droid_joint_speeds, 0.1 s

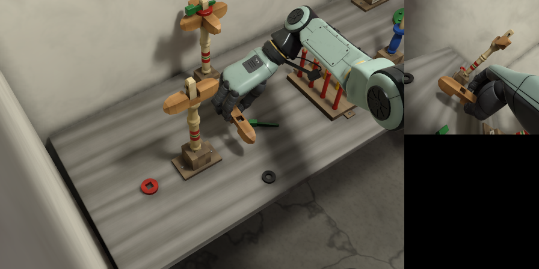R joints 16 22 55 52 -86 -111, 595 39 88, 13 25 -96, 8 96 26, 21, tips 19 36 148, 31 76 150, 8 76 149, -13 50 68. Torso joints 777. Camera 52 462 925, 51 -31 -81, -56 -83 -4

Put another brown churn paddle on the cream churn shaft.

[0.08, -0.05, 0.78, 0.04, -0.50, 0.51, 0.95, 0.000, 0.000, 0.000, 0.000, 0.000, 0.000, 0.000, 0.000, 0.000, 0.000, 0.000, 0.000, 0.000]
